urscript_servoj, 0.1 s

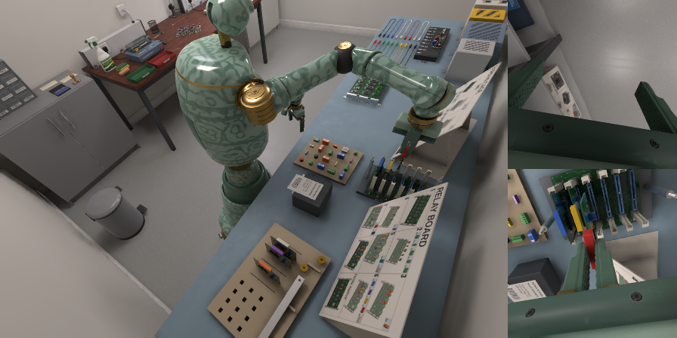R joints 106 -4 91 90 45 110 -151, 421 -535 1047, -1 0 -100, 49 -87 -1, 9. L joints 14 -3 -22 91 43 -123 65, 398 105 706, 0 0 -100, 0 100 0, 110. Torso joints 325. Base. Camera -166 -869 1697, 16 62 -77, 89 -42 -15
servoj([1.8507, -0.0692, 1.5796, 1.5770, 0.7906, 1.9136, -2.6350]) # right
rq_move(235) # right
servoj([0.2507, -0.0475, -0.3903, 1.5952, 0.7421, -2.1392, 1.1335]) # left
rq_move(0) # left
set_torso([0.325])
set_base([0.000, 0.000, 0.0000])

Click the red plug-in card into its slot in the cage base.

servoj([1.8119, -0.0664, 1.5940, 1.5447, 0.8475, 1.8914, -2.6280]) # right
rq_move(255) # right
servoj([0.2500, -0.0475, -0.3904, 1.5963, 0.7420, -2.1398, 1.1339]) # left
set_base([0.000, 0.000, -0.0003])
